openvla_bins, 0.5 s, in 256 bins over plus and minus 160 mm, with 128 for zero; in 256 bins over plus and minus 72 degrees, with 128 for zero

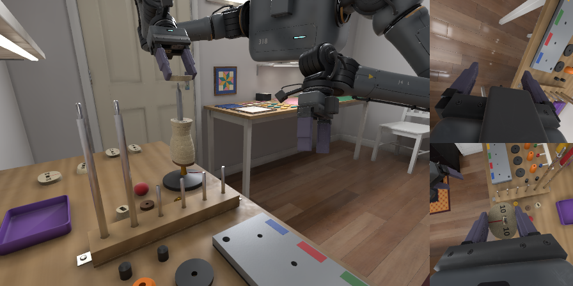R -85 -171 541, 35 91 -25, -84 18 -52, 55. L 236 10 526, -7 100 -4, -72 -8 -69, 94. Base. Camera 297, -2 -95 -31

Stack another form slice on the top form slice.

128 145 133 128 128 128 137 128 128 128 128 128 128 255 128 128 128
